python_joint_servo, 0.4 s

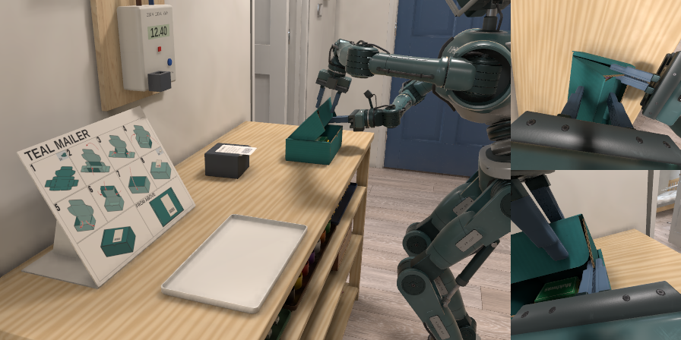R joints 48 37 -88 119 -34 -83 95, 500 -107 101, 99 -1 -13, -1 -100 -3, 2. L joints 95 2 -92 75 81 -85 -15, 517 -65 155, 26 0 -97, -97 -1 -26, 44. Torso joints 339. Base. Camera 146 1687 556, 32 -88 -34, -94 -34 0
right.servo_j([0.837, 0.645, -1.538, 2.083, -0.593, -1.456, 1.653])
right.gripper.move(0.002)
left.servo_j([1.653, 0.027, -1.608, 1.314, 1.407, -1.481, -0.263])
left.gripper.move(0.044)
torso.move(0.339)
base.move(0.000, 0.000, 0.000)

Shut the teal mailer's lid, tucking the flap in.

right.servo_j([0.839, 0.644, -1.536, 2.079, -0.591, -1.451, 1.655])
right.gripper.move(0.000)
left.servo_j([1.652, 0.027, -1.616, 1.324, 1.389, -1.472, -0.251])
left.gripper.move(0.042)
